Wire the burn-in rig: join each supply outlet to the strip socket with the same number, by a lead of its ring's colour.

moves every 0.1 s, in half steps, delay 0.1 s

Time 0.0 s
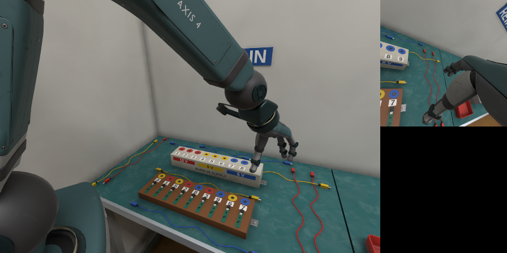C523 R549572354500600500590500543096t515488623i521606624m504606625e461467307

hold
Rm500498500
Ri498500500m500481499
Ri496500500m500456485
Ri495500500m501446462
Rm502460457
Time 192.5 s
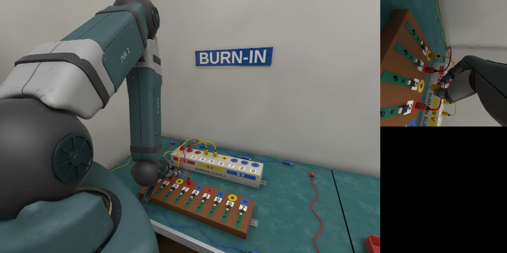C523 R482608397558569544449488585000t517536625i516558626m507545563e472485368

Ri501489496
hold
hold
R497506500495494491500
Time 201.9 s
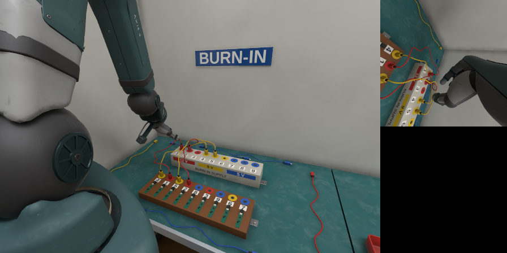C523 R484573403556578528449505586014t515526624i515567625m506544574e465447330

R558484477502534519500
R560490473503534518500
R561492471503534518500
R558494470505534516500
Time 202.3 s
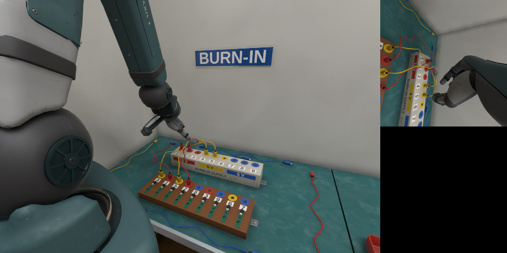C523 R495570398550585517472498596014t515526624i515567625m506544574e469445325

R558498470505532516500
R557502479511532514500
R556506487517530509500
R556508494525528506500
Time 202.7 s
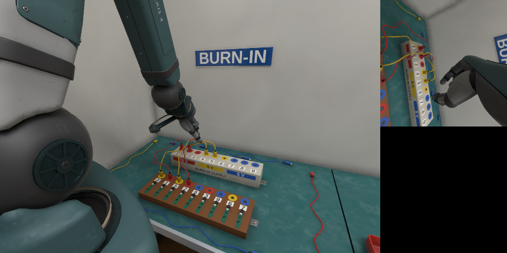C523 R506570393544589513495488599014t515526624i515567625m506544574e473446324

R556510497528526504500
R553510500530524502500
R550510499530520500500
R547512499532518498500
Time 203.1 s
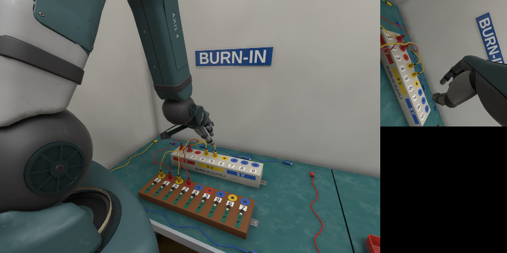C523 R517572394545586524513467594014t515526624i515567625m506544574e480450331

R549512498530520500500
R561512501523522507500
R572512502518526517500
R578514503514526522500
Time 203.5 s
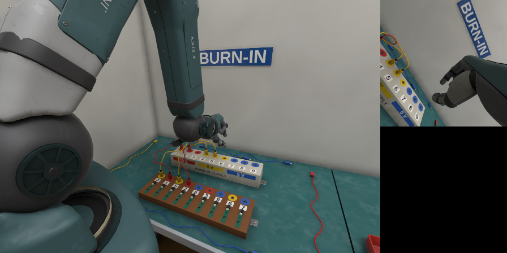C523 R529575394544584532530453583014t515526624i515567625m506544574e489457336

R581514503514526522500
R581516503517526522500
R582514502517526522500
R582514502517526522500
